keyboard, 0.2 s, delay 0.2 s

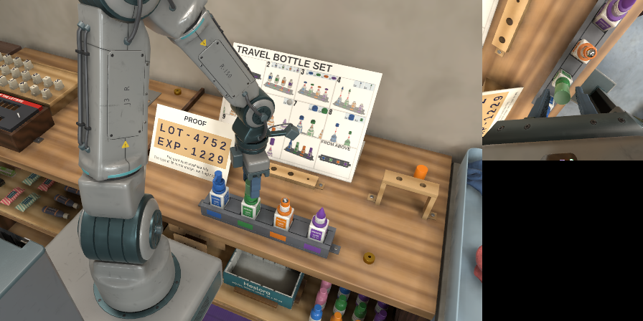R 23 700 669, 1 100 0, 27 0 -96, 46. Base. Camera 832, 0 68 73, 100 0 0

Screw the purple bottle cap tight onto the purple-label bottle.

> d1 r17 w21 q6
